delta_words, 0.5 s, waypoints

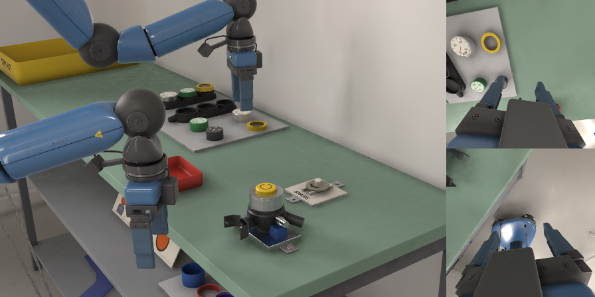R -136 519 875, 0 100 0, -11 0 -99, 94. L 27 448 1390, 0 100 -1, 21 -1 -98, 67. Base. Camera 564, -2 38 93, 100 4 0

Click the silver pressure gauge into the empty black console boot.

R right 0 L down 55 away 170 tipaway 1 ccw 29 B500500500
